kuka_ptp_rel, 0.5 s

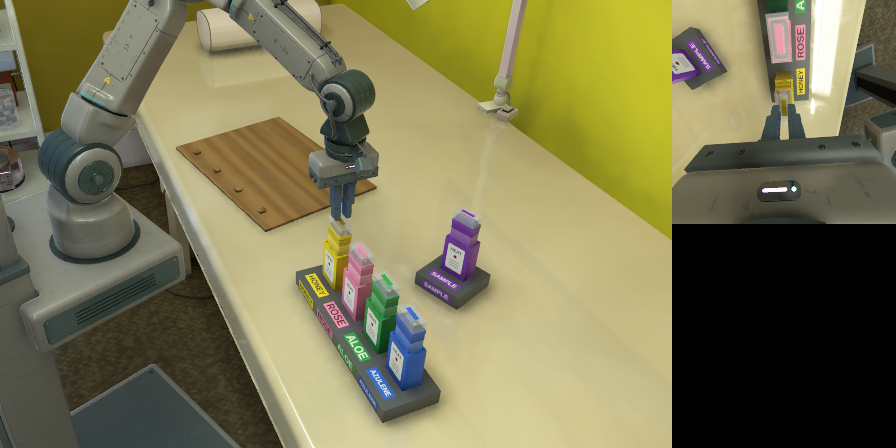R joints 2 33 -65 107 34 62 29, 356 -358 193, 1 0 -100, -94 34 -1, 10. Torso joints 514. Base. Camera -377 -1025 886, 59 55 -59, 70 -71 4

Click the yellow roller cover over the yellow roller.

PTP_REL {A1 1.02, A2 0.98, A3 1.35, A4 0.96, A5 1.25, A6 -1.69, A7 -0.97}
GRIP(10.2)
